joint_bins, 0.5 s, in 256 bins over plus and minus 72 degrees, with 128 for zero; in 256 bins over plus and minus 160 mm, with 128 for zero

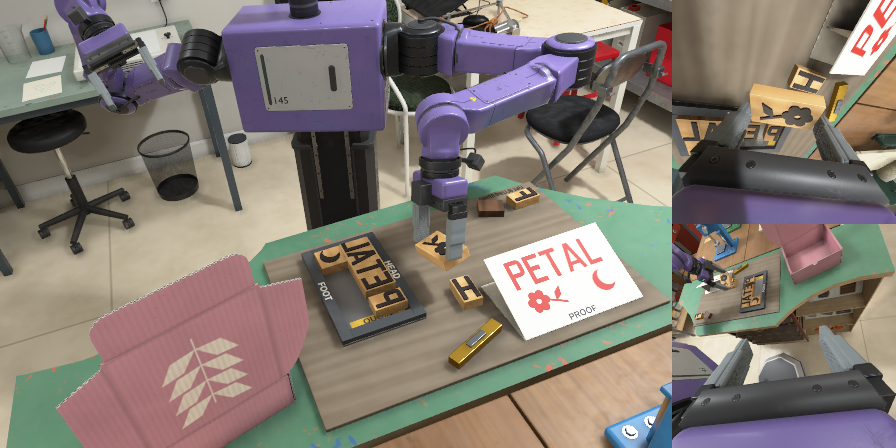R joints 152 119 84 142 -16 -115 -131, 295 -298 319, 50 55 -67, 58 -79 -22, 94. L joints 91 76 90 125 -76 -93 22, 479 283 103, 33 -2 -94, 78 57 27, 88. Torso joints 726. Base. Camera 1216 276 738, -77 -17 -62, -15 98 -10

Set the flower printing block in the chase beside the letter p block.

129 128 127 128 128 127 129 255 118 93 134 94 140 141 113 214 128 128 128 128
